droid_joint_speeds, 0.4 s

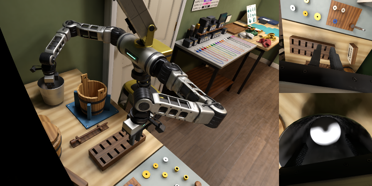R joints 89 52 -103 96 -92 77 -112, 464 -262 86, 0 0 -100, -40 -92 0, 99. L joints 102 81 -85 112 -82 105 -51, 360 380 253, 0 0 -100, 99 11 0, 22. Torso joints 466. Base. Camera 706 707 864, -55 -55 -62, -78 61 14

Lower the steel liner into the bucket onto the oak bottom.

[0.45, 0.04, 0.07, 0.05, 0.32, 0.40, -0.39, 0.04, 0.07, 0.00, -0.08, 0.00, 0.00, -0.02, 0.00, 0.80, 0.002, 0.000, 0.000, 0.000]
